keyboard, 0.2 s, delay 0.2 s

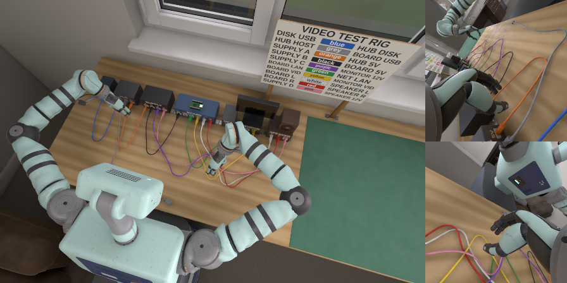R 7 940 268, 0 100 0, -74 0 -67, 30, tips 13 18 104, 20 60 105, 6 61 105. L -411 945 528, 2 100 6, -90 -1 43, 26, tips 12 -20 105, 20 -59 105, 6 -58 105. Base. Camera 1792, -1 93 38, 100 1 0

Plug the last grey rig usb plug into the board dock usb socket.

L> d24 f2 s45 k1 e11
